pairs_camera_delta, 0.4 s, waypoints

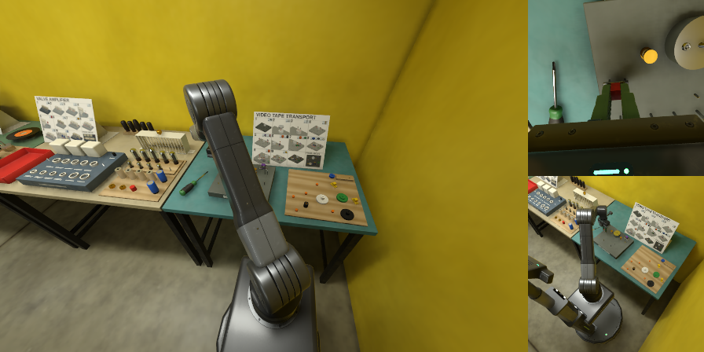R -218 -46 921, 0 73 69, 98 14 -14, 13. Base. Head 8 43. Camera 1527, 0 -72 -69

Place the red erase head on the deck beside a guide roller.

position x=+2 y=+1 z=+1 rotation rx=+0.1 ry=-0.2 rz=+0.0 grip=-13 | base forward=+0 left=+0 turn_left=+0.0
